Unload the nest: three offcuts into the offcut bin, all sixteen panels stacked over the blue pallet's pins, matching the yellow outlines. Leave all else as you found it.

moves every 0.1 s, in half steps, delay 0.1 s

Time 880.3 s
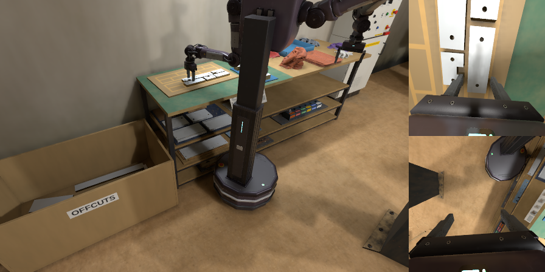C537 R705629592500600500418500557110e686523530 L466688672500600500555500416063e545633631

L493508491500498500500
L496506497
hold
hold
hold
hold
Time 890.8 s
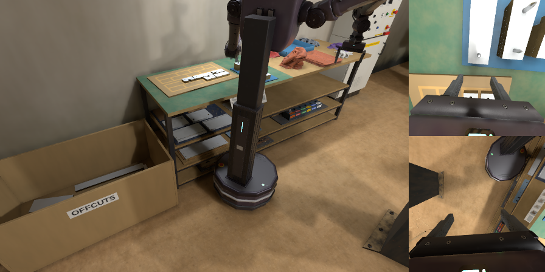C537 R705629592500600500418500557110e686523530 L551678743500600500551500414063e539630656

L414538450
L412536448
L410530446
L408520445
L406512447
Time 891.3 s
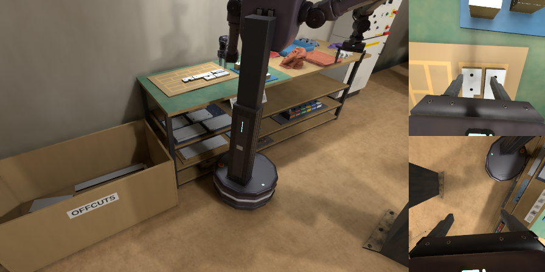C537 R705629592500600500418500557110e686523530 L527686729500600500551500414063e538633642

L406506445
L408502445500498500500
L408500445
L406500445
L406500445
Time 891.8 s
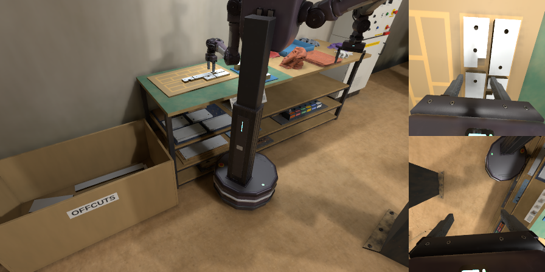C537 R705629592500600500418500557110e686523530 L501687714501600500552500415063e539633635

L410498448
L423496455
L442496466500498502500
L462502479
L480508487
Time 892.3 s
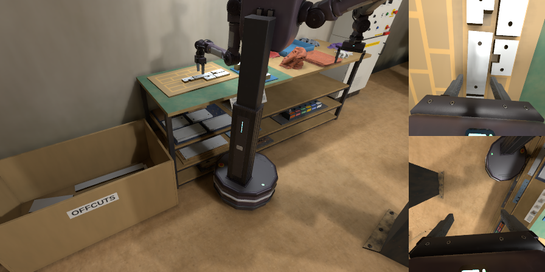C537 R705629592500600500418500557110e686523530 L483687704500600500553500415063e538633635

L493508495
L498506498
hold
hold
hold
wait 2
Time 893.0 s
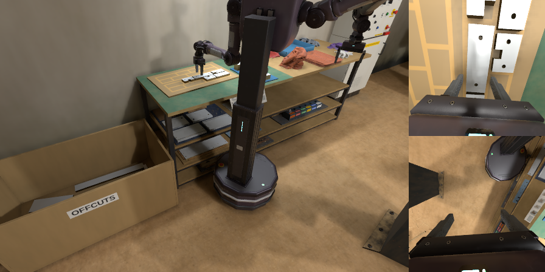C537 R705629592500600500418500557110e686523530 L482688703500600500553500415063e539633635

hold
L498506500
L498514500
L500520500
L500526498
L498524498
L498520498500500500460
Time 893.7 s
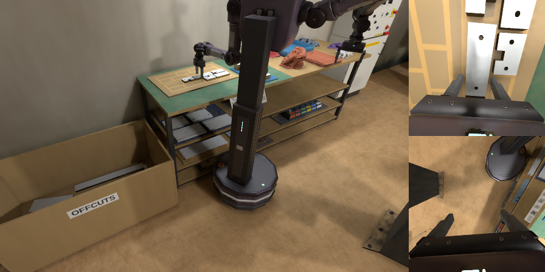C537 R705629592500600500418500557110e686523530 L482693703500600500553500415063e540633637

L498514500500500500460
L498508500500500500460
L498504500
hold
L498500498500500498460
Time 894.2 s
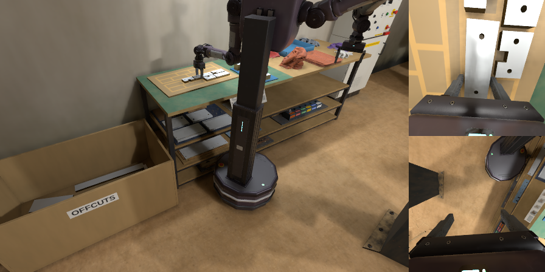C537 R705629592500600500418500557110e686523530 L482696703500600500553500415055e541633638

L498500498500500498490
L498500498500500500490
L498500498500500500490
hold
hold
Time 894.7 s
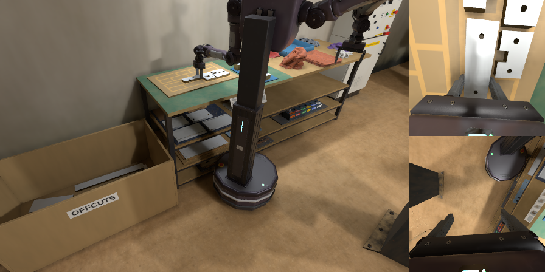C537 R705629592500600500418500557110e686523530 L482696703500600500553500415054e541633638

L500484500
L502466502
L515454510
L536452521
L562468535
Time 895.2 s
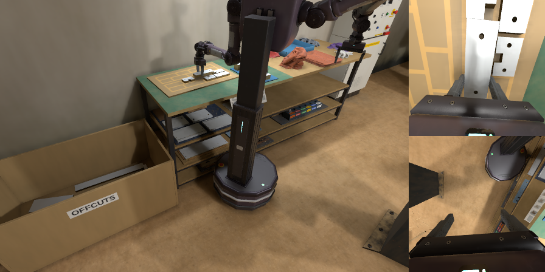C537 R705629592500600500418500557110e686523530 L486687706500600500553500415054e538633635

L580486547e501498494
L590490552
L590486554
L588476552
L586468550500502498500
